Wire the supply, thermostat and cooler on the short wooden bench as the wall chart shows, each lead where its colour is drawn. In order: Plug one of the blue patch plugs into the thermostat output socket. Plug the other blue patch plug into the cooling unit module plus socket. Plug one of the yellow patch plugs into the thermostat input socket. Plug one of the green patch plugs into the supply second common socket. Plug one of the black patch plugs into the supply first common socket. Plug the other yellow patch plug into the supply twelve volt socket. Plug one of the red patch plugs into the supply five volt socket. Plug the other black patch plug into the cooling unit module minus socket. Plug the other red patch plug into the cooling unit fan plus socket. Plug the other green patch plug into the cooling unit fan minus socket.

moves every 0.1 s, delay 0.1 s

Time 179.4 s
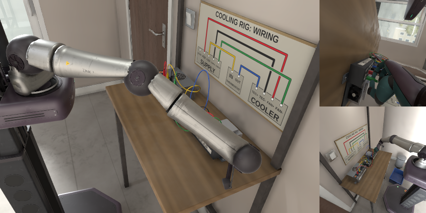C535 R554650411546550573415500553000t518536606i519557609m506545563r490543556l478542551e486582397

R500512499
R499510499t502517491
R498508499
R497508501
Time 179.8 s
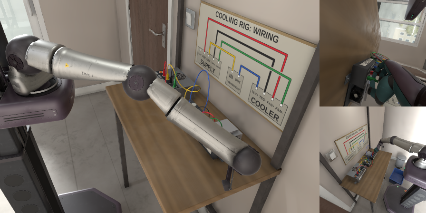C535 R554652411546550573415500553000t517536605i518557609m506545563r490543556l478542551e485584396

R498505501
R498502501
R498501501
hold
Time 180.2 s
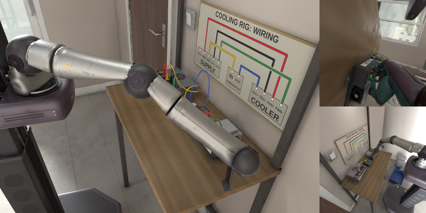C535 R553652411546550573416500554000t516536606i518557609m506545563r490543556l478542551e486583397

hold
hold
R498500501
R499498501
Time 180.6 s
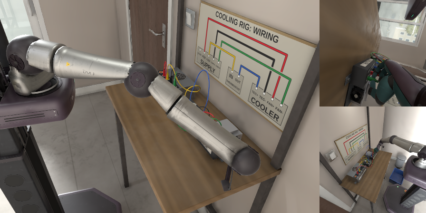C535 R553652411546550573416500553000t516536606i518557609m506545563r490543556l478542551e486582397

R499497501
R499497501
Rt503515491i504484489
Rt502511494i503488493
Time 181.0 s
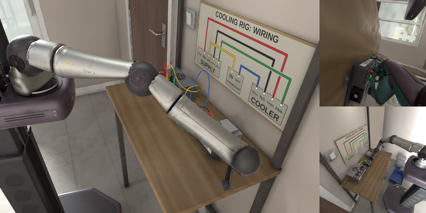C535 R553651411546550573416500553000t517536606i518557609m506545563r490543556l478542551e486582397

hold
Rt501513492i503486491
Rt501515491i503485490r499500500
Rt502517490i504483489
Rt501509496i502491495
Rt500499500i499500500r501500500
